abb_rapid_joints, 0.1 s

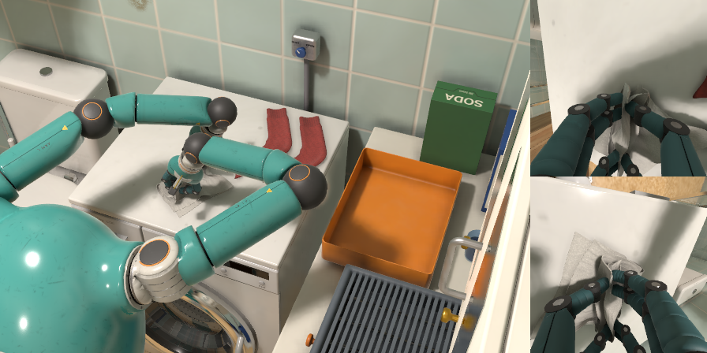R joints 118 71 -87 126 92 -49 -10, 446 -48 891, 15 46 -87, -8 89 45, 0, tips 0 -20 143, 12 -3 143, -12 -4 144. L joints 131 7 -97 46 -81 103 -28, 551 -51 895, 7 45 -89, 2 -89 -45, 0, tips 0 17 143, 12 -1 145, -12 3 145. Torso joints 384. Base. Camera -564 -744 2181, 63 28 -72, 37 -93 -3
T_ROB_R: MoveAbsJ [117.7,71.2,-86.9,126.3,91.6,-49.4,-10.1], vmax, fine, tool0;
T_ROB_R: g_MoveTo 0.0;
T_ROB_R: Set_thumb [0.0,-20.4,143.3];
T_ROB_R: Set_index [11.5,-3.3,143.3];
T_ROB_R: Set_middle [-11.5,-4.3,144.0];
T_ROB_L: MoveAbsJ [131.4,7.5,-96.8,45.7,-81.1,102.6,-27.7], vmax, fine, tool0;
T_ROB_L: g_MoveTo 0.0;
T_ROB_L: Set_thumb [0.0,16.9,142.8];
T_ROB_L: Set_index [11.5,-0.9,145.2];
T_ROB_L: Set_middle [-11.5,2.7,145.2];
Set_torso [384.1];
Set_base [0.0,0.0,0.0];

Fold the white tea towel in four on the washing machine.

T_ROB_R: MoveAbsJ [124.8,66.7,-86.2,123.1,97.1,-59.2,-7.2], vmax, fine, tool0;
T_ROB_R: Set_thumb [0.0,4.6,131.2];
T_ROB_R: Set_index [11.5,-19.0,133.0];
T_ROB_R: Set_middle [-11.5,-22.8,132.4];
T_ROB_L: MoveAbsJ [133.2,15.4,-92.6,53.8,-78.5,100.6,-26.3], vmax, fine, tool0;
T_ROB_L: Set_thumb [0.0,-7.4,130.2];
T_ROB_L: Set_index [11.5,18.8,133.2];
T_ROB_L: Set_middle [-11.5,23.5,131.8];
Set_base [-0.1,0.1,0.0];
